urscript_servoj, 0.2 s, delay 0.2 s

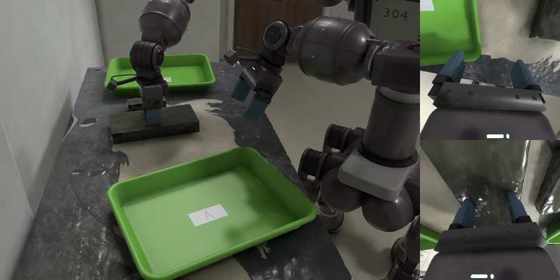R joints 61 92 -64 94 92 -62 54, 597 -531 48, 0 0 -100, -59 -81 0, 64. L joints 107 12 -79 92 -123 75 -113, 555 -250 152, 35 -29 -89, -63 -77 0, 91. Torso joints 150. Camera 1261 183 579, -67 -51 -54, -61 79 0
servoj([1.0602, 1.6130, -1.1152, 1.6364, 1.6126, -1.0775, 0.9387]) # right
rq_move(81) # right
servoj([1.8602, 0.2122, -1.3738, 1.6049, -2.1466, 1.3032, -1.9679]) # left
rq_move(8) # left
set_torso([0.150])

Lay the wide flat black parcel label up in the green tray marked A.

servoj([1.0106, 1.6855, -1.1232, 1.9110, 1.5017, -1.0266, 1.1680]) # right
servoj([1.8639, 0.2126, -1.3720, 1.6057, -2.1460, 1.3057, -1.9679]) # left
